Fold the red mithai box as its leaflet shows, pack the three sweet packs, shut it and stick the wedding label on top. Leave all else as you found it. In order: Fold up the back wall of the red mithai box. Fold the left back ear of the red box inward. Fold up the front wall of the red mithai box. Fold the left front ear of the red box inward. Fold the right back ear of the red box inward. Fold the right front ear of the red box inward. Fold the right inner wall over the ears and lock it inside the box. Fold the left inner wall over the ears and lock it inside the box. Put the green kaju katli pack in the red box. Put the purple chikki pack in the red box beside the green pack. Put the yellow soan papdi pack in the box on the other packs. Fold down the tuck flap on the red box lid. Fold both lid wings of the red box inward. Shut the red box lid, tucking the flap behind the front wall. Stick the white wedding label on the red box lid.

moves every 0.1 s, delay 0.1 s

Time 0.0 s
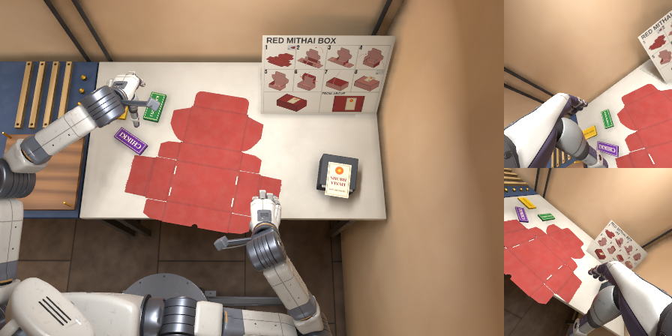C574 R505782296500600500502500600096t515488623i521606624m504606625r487607622l472604602e538790222 L425756371500600500499500400096t515512623i521394624m504394625r487393622l472396602e354741315

hold
R500498500 L500498500
R500492500e500492500 L500492500e500492500
R500484500e500484500 L500484500e500484500
R500477500e500477500 L500476500e500477500
R500472499e501473502 L500472499e501474499
R500472500e501473502 L500472500e501474499
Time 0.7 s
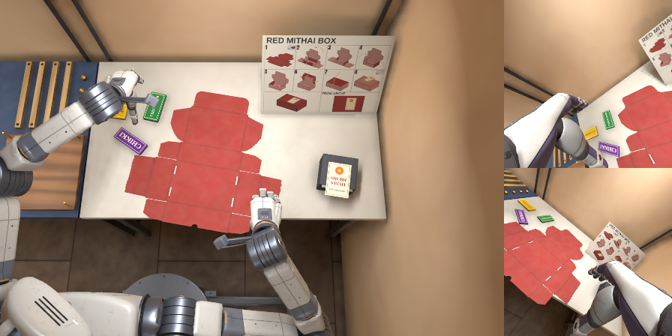C574 R505776296500600500502500600096t515488623i521606624m504606625r487607622l472604602e538784223 L425751371500600500499500400096t515512623i521394624m504394625r487393622l472396602e355736315

R500473500e501473502 L500473500e501474499
R500478500e500478500 L500478500e500478500
R500479500e500479500 L500479500e500479500
R500479500e500479500 L500480500e500479500
R500479500e500479500 L500479500e500479500
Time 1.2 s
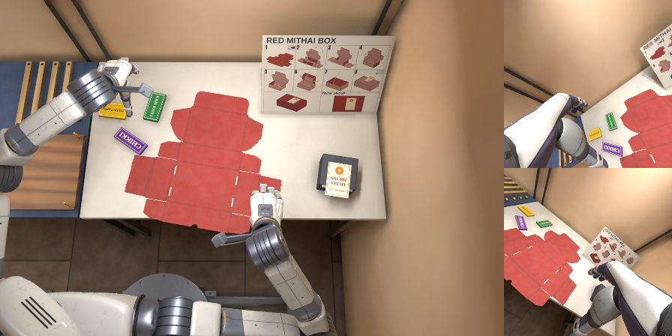C574 R505763296500600500502500600096t515488623i521606624m504606625r487607622l472604602e539770223 L425737371500600500499500400096t515512623i521394624m504394625r487393622l472396602e355722314

R500480500e500479500 L500479500e500479500
R500481500e499480499 L500481500e499480501
R500481500e499480498 L500482500e499480501
R500484500e498482497 L500484500e498482502
R500491500 L500490500e498488501
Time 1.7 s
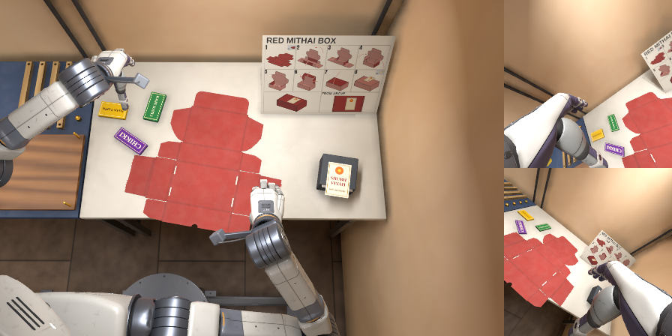C574 R505754296500600500502500600096t515488623i521606624m504606625r487607622l472604602e539762223 L425728371500600500499500400096t515512623i521394624m504394625r487393622l472396602e355714315

hold
hold
L500500501
hold
hold
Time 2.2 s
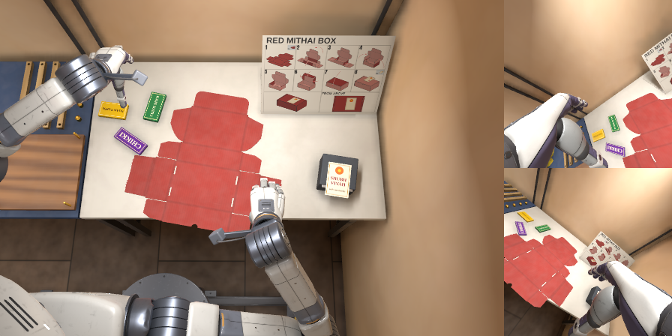C574 R505752296500600500502500600096t515488623i521606624m504606625r487607622l472604602e538760222 L425726371500600500499500400096t515512623i521394624m504394625r487393622l472396602e354711315

hold
R500501501
R502505504500502500500
R504510506500503501500
R506516509500505501500e496510500
R507521511500506501500e495514499
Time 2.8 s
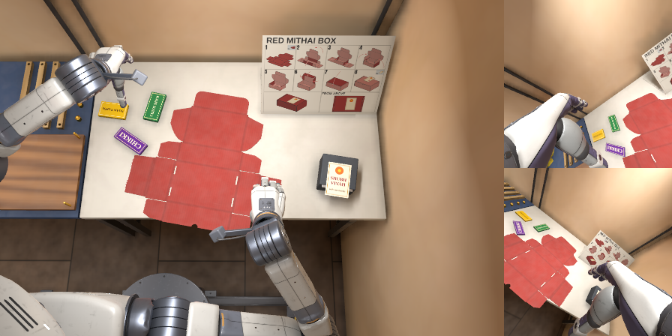C574 R505753297499600500504500600096t515488623i521606624m504606625r487607622l472604602e538760222 L425726371500600500499500400096t515512623i521394624m504394625r487393622l472396602e354711315

R508527514500508501500e494516498
R508533515500508501500e492518496
R508539516500509500500e491521494
R507544516500509499500e489523494
R505549516500509499500e487525494
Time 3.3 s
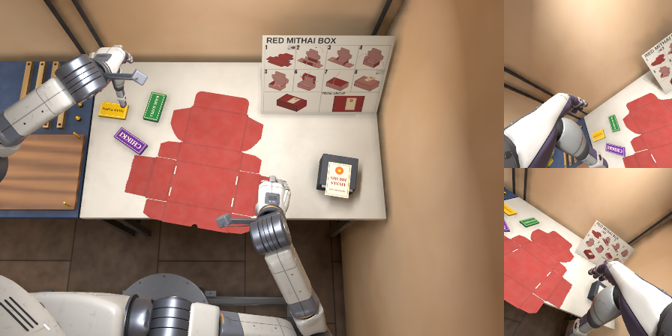C574 R509767304497600499516501599096t515488623i521606624m504606625r487607622l472604602e535769220 L425726371500600500499500400096t515512623i521394624m504394625r487393622l472396602e354711315

R501554515500508499500e485528493
R496558513501507498500e481530493
R490559511501506497500e480530492
R483560510502504496500e478530492
R476559508502502496500e476530493
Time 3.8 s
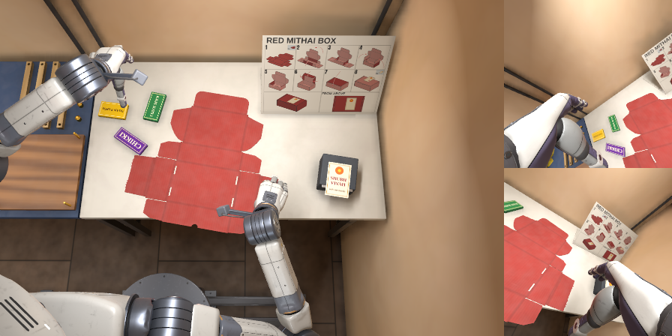C574 R509794311500600500529500596096t515488623i521606624m504606625r487607622l472604602e527782217 L425726371500600500499500400096t515512623i521394624m504394625r487393622l472396602e354711315

R468557507503500496500e474531493
R461552505505498496500
R453547504506496497500
R445541502507494497500
R439534501508493498500e468526494
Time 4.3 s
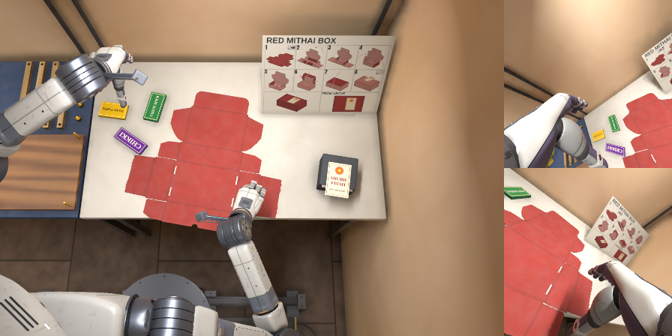C574 R493820314506600505528493596096t515488623i521606624m504606625r487607622l472604602e515796214 L425726371500600500499500400096t515512623i521394624m504394625r487393622l472396602e354711315

R433527499510491499500e467523493
R429519498511490500500e468521494
R428511496511490500500e467519494
R428504494511490500500e466517495
R430498492511490501500e465516494
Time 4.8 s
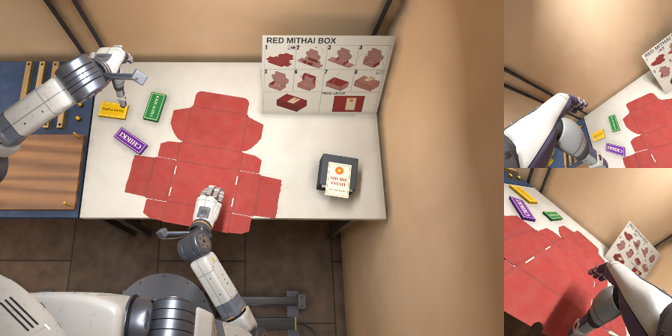C574 R461832315506597522514478596096t515488623i521606624m504606625r487607622l472604602e499807212 L425726371500600500499500400096t515512623i521394624m504394625r487393622l472396602e354711315

R433493492510490501500e465514494
R438489491510491501500e466512495
R443485492510493501500e469509496
R450483492510494502500e473508497
R457482493508494501500
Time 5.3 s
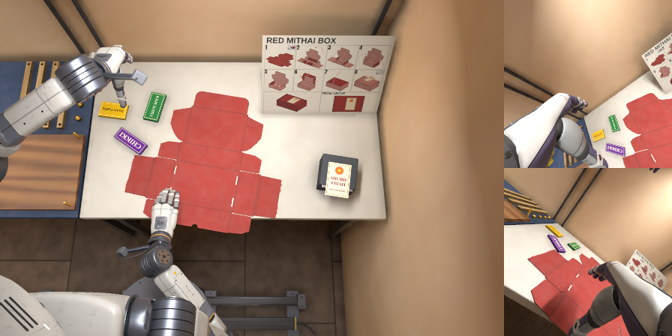C574 R429828312501592539500461592096t515488623i521606624m504606625r487607622l472604602e482814209 L425726371500600500499500400096t515512623i521394624m504394625r487393622l472396602e354711315

R465483493507495501500
R473486495506496501500
R482490496504498501500
R490495498
R497498499501499501500
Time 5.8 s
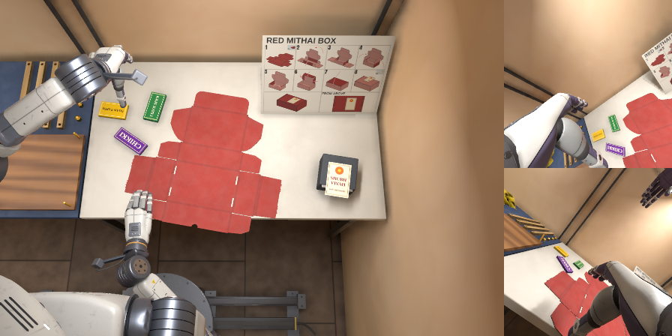C574 R412820309497587550494450587096t515488623i521606624m504606625r487607622l472604602e471816208 L425726371500600500499500400096t515512623i521394624m504394625r487393622l472396602e354711315

R500500500
hold
hold
hold
Rt509505502i500504498m500501500
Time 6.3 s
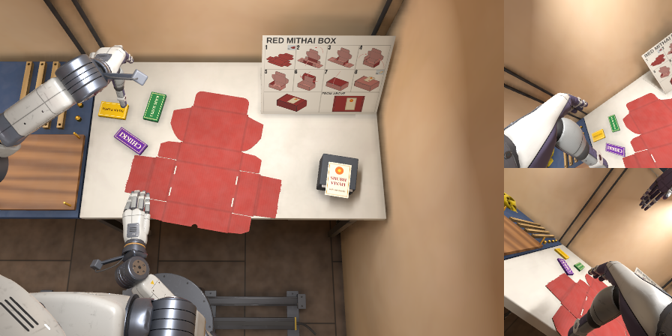C574 R412820309496586550494450586096t515488623i521606624m504606625r487607622l472604602e472816208 L425726371500600500499500400096t515512623i521394624m504394625r487393622l472396602e354711315

Rt540530500i501512494m500511498r500505499l500501500
Rt559560485i504528483m500526493r498515494l497504497
Rt548584465i505535474m500535486r497523488l493511491
Rt506587453i505529476m500530483r496526484l490517485
Rt482561464i503514486m501518488r497517488l491514487
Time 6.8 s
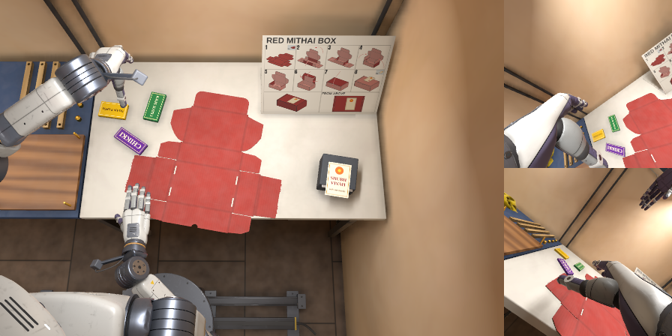C574 R412820309496586550494450586053t579572593i526638604m504642613r485630611l466612597e472816208 L425726371500600500499500400096t515512623i521394624m504394625r487393622l472396602e354711315

Rt483527483i501505494m501510490r498514488l494510490
Rt489508497i501500500m500502498l497503496
Rt494496507i501495505m500465520r500489508l499500499
Rt490489514i502484513m500412510r504435520l504468516
Rt483482516i502475517m501396467r507399489l512430503
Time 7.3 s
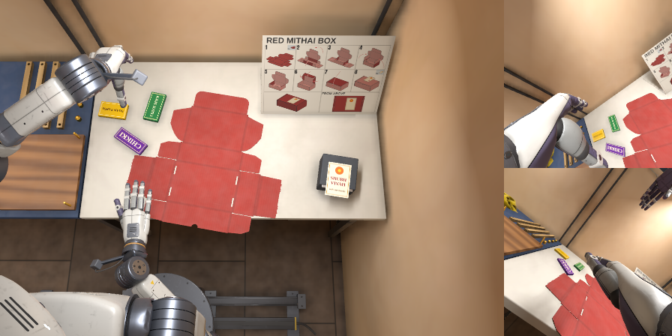C574 R412820309496586550494450586020t557599580i527637605m504630621r483634607l461617592e472816208 L425726371500600500499500400096t515512623i521394624m504394625r487393622l472396602e354711315

Rt478481513i502483511m501430438r506415447l516423469
Rt482489504i501491505r504459443l510452450
Rt490495502i500498500
Rt498498499i500499500m500500494l503500488
Rt500498501i500499500r500501495l501501495
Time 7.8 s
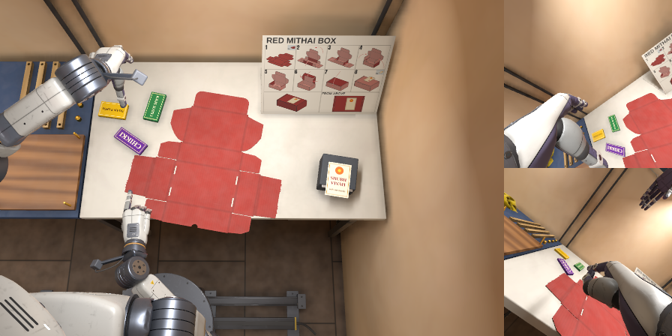C574 R412820309496586550494450586000t532580595i529610622m505540566r490536563l477537557e472816208 L425726371500600500499500400096t515512623i521394624m504394625r487393622l472396602e354711315

Rt500498500 B500495500
Rl500500498 B500484500
Rl500500499 B500468500
B500454500
Rl500501500 B500444500
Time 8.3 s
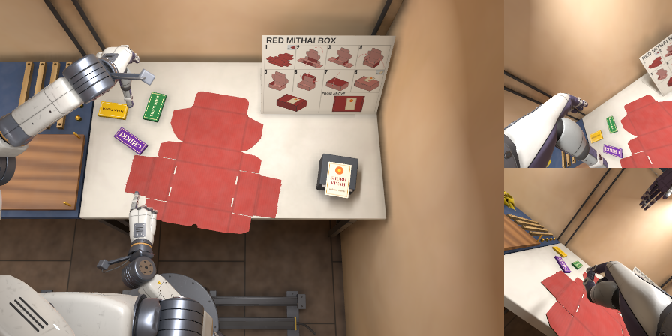C574 R419820309497587550493450586000t533578595i528606624m505540564r490537559l478537554e478816208 L431726371501600500499500400096t515512623i521394624m504394625r487393622l472396602e360711315

B500439500
B500437500
B500440500
B500447500
B500457500
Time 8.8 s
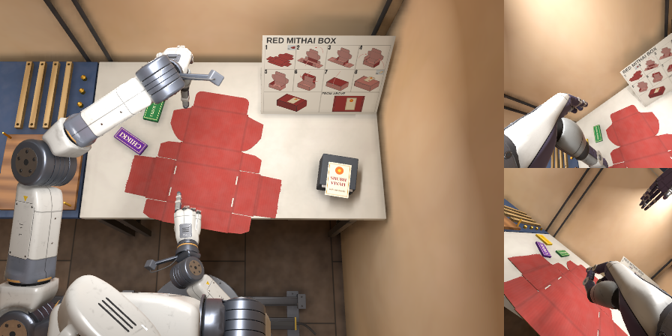C574 R452820309496586550494450586000t533578595i528606624m505540564r490537558l478538554e509816207 L465726370500600500499500400096t515512623i521394624m504394625r487393622l472396602e391711314

B500471500
B500487500
B500498494
B500502481
B500501464
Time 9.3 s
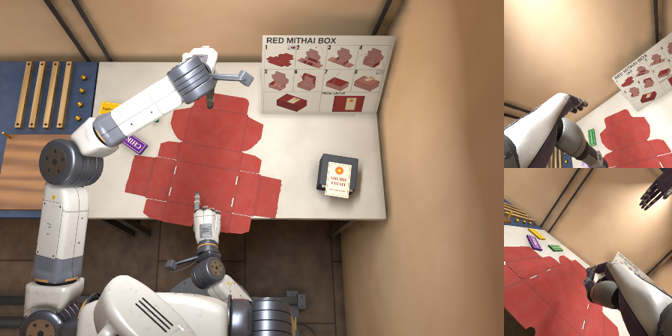C574 R463820308497586550495450586000t533578595i528606624m505540564r490537558l478538554e522816206 L477726370500600500497500400096t515512623i521394624m504394625r487393622l472396602e406711315

B500500449
B500499438
B501499430
B501499427
B500500428
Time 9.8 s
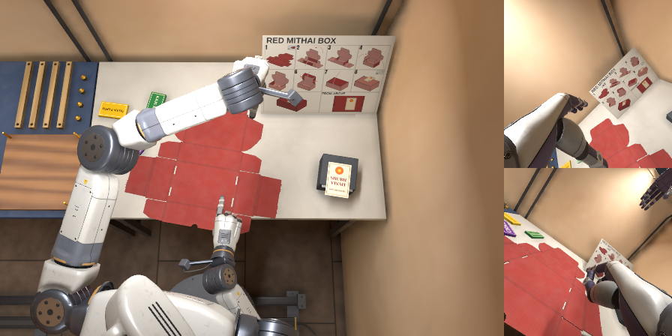C574 R484820303508587550515450585000t533578595i528606624m505540564r490537558l478538554e518816190 L512726360500600500474500403096t515512623i521394624m504394625r487393622l472396602e430711322

B499500434
B500500443
B500500455
B500500471
B500500487
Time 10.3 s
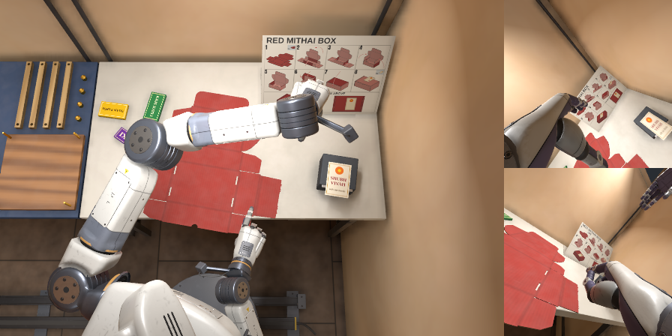C574 R500820295517586547530450581000t533578595i528606624m505540564r490537558l478538554e512816178 L538726346500600500457500410096t515512623i521394624m504394625r487393622l472396602e450711324

hold
hold
hold
hold
hold
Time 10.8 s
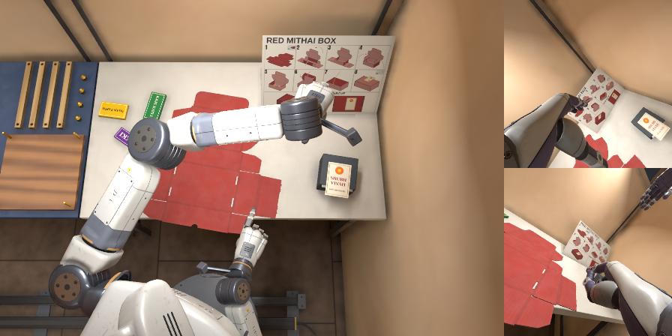C574 R500820295517586547531450581000t533578595i528606624m505540564r490537558l478538554e512816178 L538726346500600500457500410096t515512623i521394624m504394625r487393622l472396602e450711324

hold
L499502501499502500500
L499506502497504500500
L499511504495508500500
L499516506494511500500e496518508
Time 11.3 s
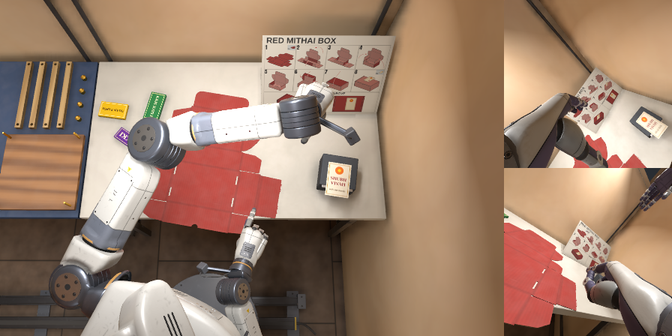C574 R500820295517586547531450581000t533578595i528606624m505540564r490537558l478538554e512816178 L538727346500600498453498412096t515512623i521394624m504394625r487393622l472396602e450712325

L498520508492515500500e493524510
L496523510491518499500e492529511
L494526512491520497500e487531513
L492530514491522494500e486539513
L490532518491523492500e482541512
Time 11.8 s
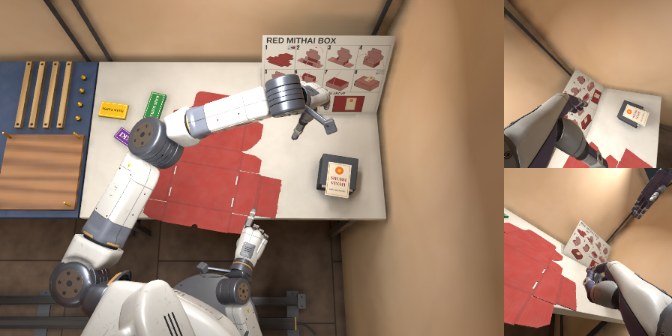C574 R500819295517586547531450581000t533578595i528606624m505540564r490537558l478538554e512816178 L536739350500599483428488432096t515512623i521394624m504394625r487393622l472396602e445727331

L486536522492524489500e480546511
L483538527494523487500e477548508
L478541530497521484500e475554505
L474544534499519482500e472555501
L468546537503516480500e468554499
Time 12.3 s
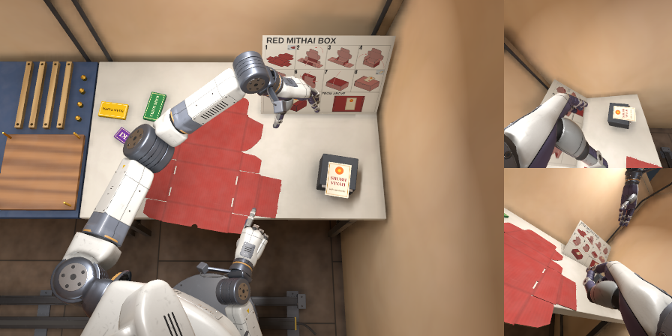C574 R500820295517587547531450581000t533578595i528606624m505540564r490537558l478538554e512816178 L529756361511596473408500461096t515512623i521394624m504394625r487393622l472396602e437746334

L462549540506512479500e465554495
L456552542509508479500e463554490
L450554543512505480500e462551486
L444556543516501483500e461547483
L438556542518497486500e460543480
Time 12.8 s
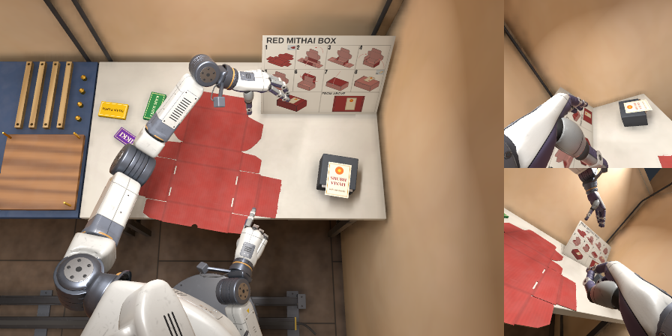C574 R500820295517586547531450581000t533578595i528606624m505540564r490537558l478538554e512816178 L510780382539590481409535478096t515512623i521394624m504394625r487393622l472396602e420771331

L432555540520494489500e460539477
L427553537521492492500
L425550533521491495500
L424547529521490499500
L425543525520489502500
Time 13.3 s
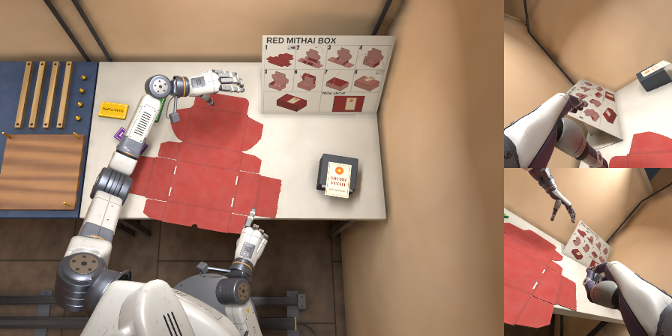C574 R500820295517586547531450581000t533578595i528606624m505540564r490537558l478538554e512816178 L473807403553583519418556484096t515512623i521394624m504394625r487393622l472396602e397792318

L428537520519490504500
L433531515517491505500
L440525511515492506500
L448521508512492507500
L457515507510493506500
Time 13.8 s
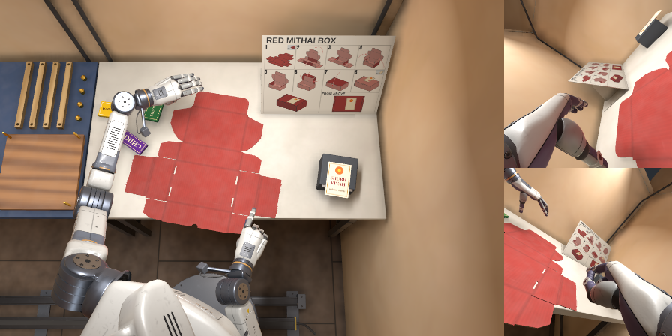C574 R500820295517586547531450581000t533578595i528606624m505540564r490537558l478538554e512816178 L441821411541577549416553486096t515512623i521394624m504394625r487393622l472396602e384798308

L467511504507495505500
L478507503505497503500
L489504501
hold
L500500500500500501500
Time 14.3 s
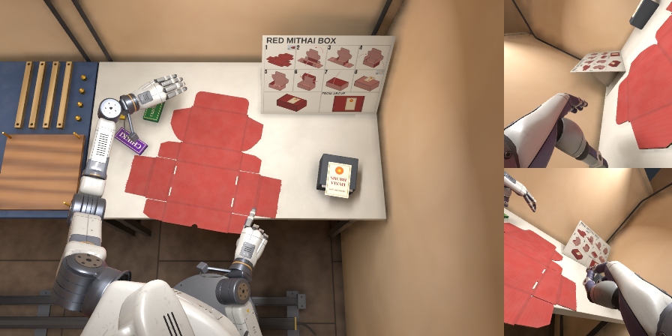C574 R500820295517586547531450581000t533578595i528606624m505540564r490537558l478538554e512816178 L431825413535575556415551486096t515512623i521394624m504394625r487393622l472396602e381799305

hold
hold
hold
Lt517491502i501493497m500497500
Lt548461497i502480490m500484497r499493498l499498499
Lt559431479i504471482m500471491r498479491l496494496
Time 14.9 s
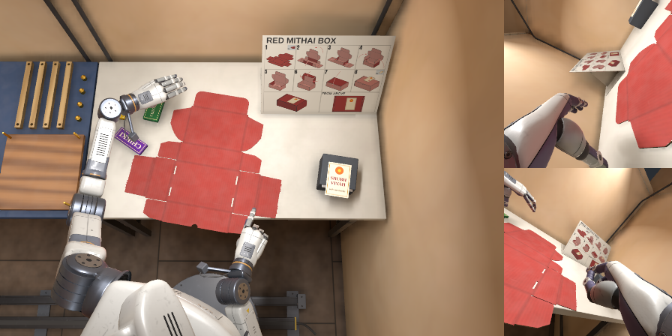C574 R500820295517586547531450581000t533578595i528606624m505540564r490537558l478538554e512816178 L431825413535575556414550486096t525508625i521392623m504392625r487393622l472396602e381799305

Lt538412459i505469476m500462482r496474486l492488490
Lt499420455m500470481r496473481l491486487
Lt482450469r497483486l492487486
Lt483478487i501497496m501495495r499494495l495493493
Lt490495500i501500500m501506505r500502502
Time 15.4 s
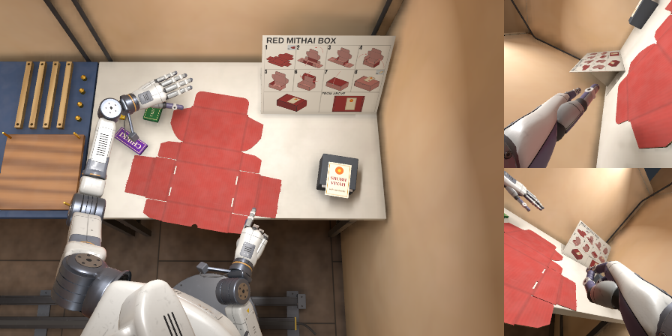C574 R500820295517586547531450581000t533578595i528606624m505540564r490537558l478538554e512816178 L431825413535575556414550486035t568404578i526360601m504349605r483360602l463383592e381799305

Lt492506509i502509508m500550523r501525516l500506505
Lt487514516i502517514m500598504r505578512l506544517
Lt480519516i502520514m501599457r507599472l515577496
Lt478516510i501516509m502559439r506572440l515572462
Lt486510505i501509504m501515456l519536452
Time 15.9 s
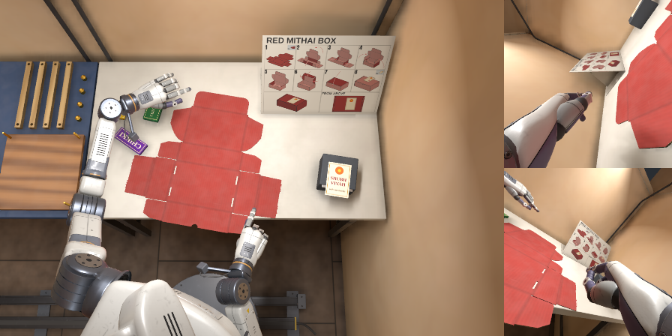C574 R500820295517586547531450581000t533578595i528606624m505540564r490537558l478538554e512816178 L431825413535575556414550486000t547412591i528378616m505445609r488436614l460428605e381799305

Lt494502498l507506471
Lt499502500i500500499m500500495l499499489
R500502500 L500502500t500502501i500500499m500500498
R500513499 L499509500499500504500t500502501i500498498l500499497
R501526499 L497518501498500509500
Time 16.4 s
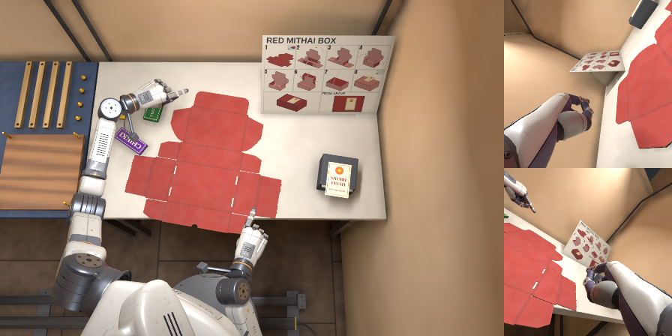C574 R500820295517586547531450581000t533578595i528606624m505540564r490537558l478538554e512816178 L431825413535575556414550486000t533421594i528392623m506460564r491463559l478463556e381799305

R501542498 L496529502497500514500i501496498
R501552498e503496489 L496537503497500518500l500500499
R501558497e501497491 L497541502497500519500
R501557498e498498495 L497539502497500518500i500496498
R501548498e496499498 L498531501498500512500
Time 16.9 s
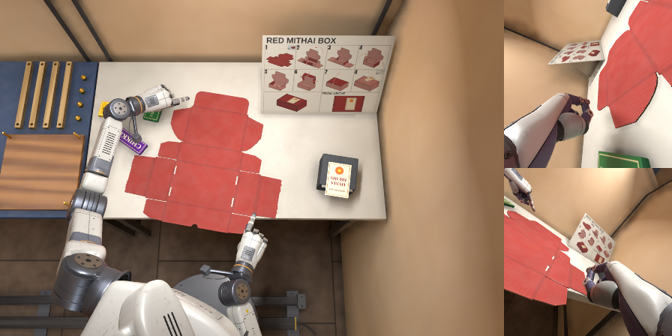C574 R500839294518586547531450581000t533578595i528606624m505540564r490537558l478538554e513814173 L429839414516583553405528485000t533422595i529394624m506460564r491463559l478462554e382797308

R500536499e496500501 L499524501
R500524499e498501502 L499517500
R500515500 L500512500
R501507500 Li501497498
L500505500i502497498
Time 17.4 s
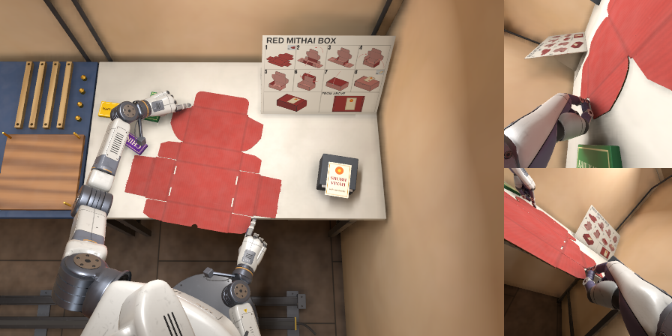C574 R501856293517586547531450581000t533578595i528606624m505540564r490537558l478538554e512814173 L428850414508585552403519485000t533422595i527392623m506460564r491463559l478462554e386797310

Li502497498
Li503497497
hold
R499500502 L502503499i503498496
R497499505 L504502497i503499497
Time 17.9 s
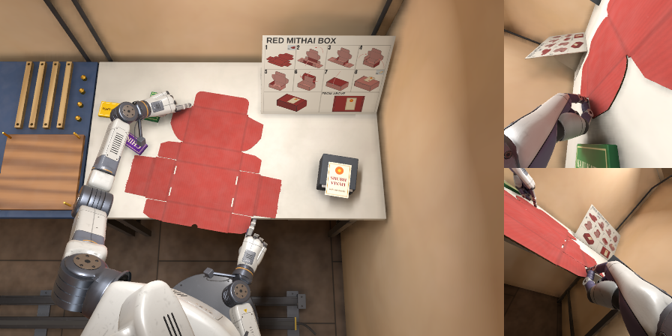C574 R501857293517586547531450581000t533578595i528606624m505540564r490537558l478538554e512814173 L428850414508585552403519484000t533422595i528389621m506460564r491463559l478462554e386797310

R497500505 L504501494i503500498
R500501501500499500500i501503498 L499501492498500501500i503496497
R503503496500497500500i502504497 L493501487497501501500i503500500
R505503491499495500500i502505497 L487501480495502500500
R507503488499494500500i501505497 L482501473493502499500i503502502
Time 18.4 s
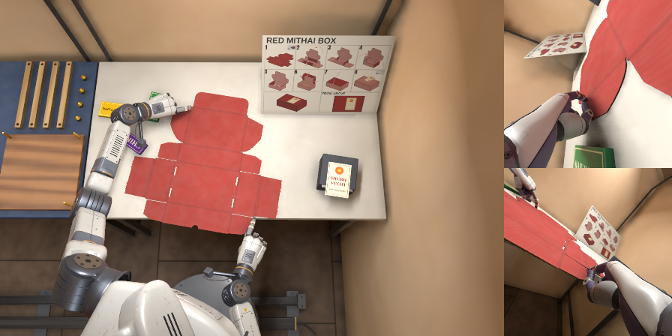C574 R501857294517586548530449581000t532578594i528605624m505540564r490537558l478538554e512814173 L427850412507586551403518483000t533422595i528388618m506460564r491463559l478462554e384798308

R508502485500493500500t501499501i500504498 L479502468492502499500
R508501485500492500500i500504498 L478501468492502499500
R507500486500492500500i501504497 L480502470493502499500i503503501
R506499490500494500500i501505497 L483502475494502500500i503503502
R504500493500496500500i501504497 L488502482495502500500
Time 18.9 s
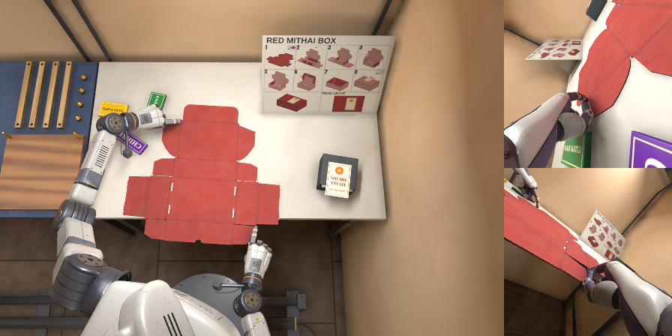C574 R504857287511586549520450584000t533578595i528605624m505540564r490537558l478538554e522810167 L418851398510591541403518483000t533422595i529389620m506460564r491463559l478462554e372799299

R503499495i501505497 L492501489
R504496495i501505496 L494499496i502503501
R504489496i501506496 L495497500499501500500i502504502
R504481497i501505495 L496495503499501499500i501504502
R498476498500498500500i500502498 L497493503497501497500i500503501
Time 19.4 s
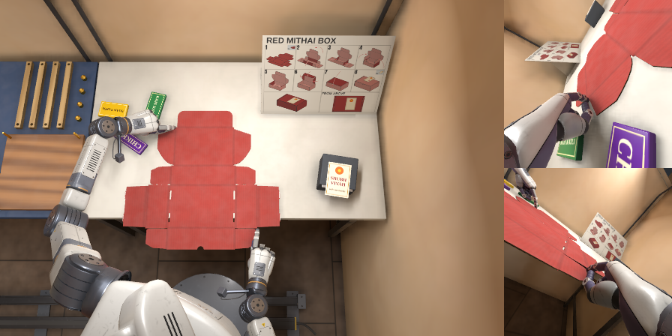C574 R506855284509586549517450585000t533578595i529610621m505540564r490537558l478538554e528807164 L414850393512593536403518484000t533422595i531390621m506460564r491463559l478462554e368798297

R489476497500496500500i500500501e513496500 L498490503495502494500i498501500
R477481496500494499500i499498502e508499502 L498489503494502491500i498498499
R465488495500491499500i500499501e501501503 L498489503493502489500
R456495494499489501500 L498488504493502490500
R452499493498488503500 L496486507494502492500
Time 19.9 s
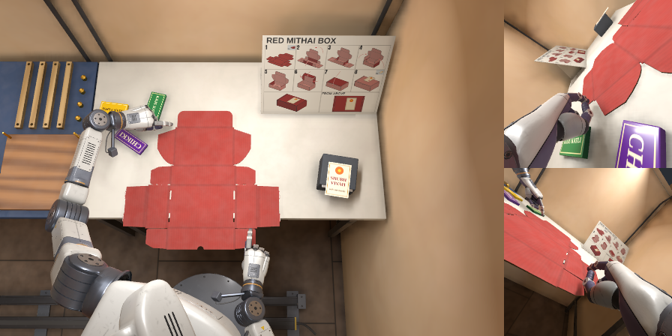C574 R496846282505586550508450586000t533578595i529610621m505540564r490537558l478538554e530806164 L413845394524593527406529485000t533422595i529391621m506460564r491463559l478462554e370796302

R451503491496489505500 L493489510496500495500
R452506490494491507500 L489495514498496497500
R457507490493493508500 L488501513499494499500
R465507492494494507500 L489505511500494500500
R476505494496496505500 L493505506500495500500
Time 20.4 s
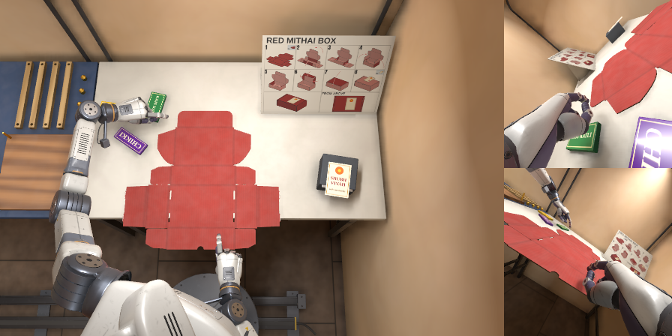C574 R475847279491590544500456590000t533578595i529610621m505540564r490537558l478538554e526809166 L410842399530592523408535481000t533422595i529391621m506460564r491463559l478462554e372793307

L497503503
hold
hold
hold
R500503500
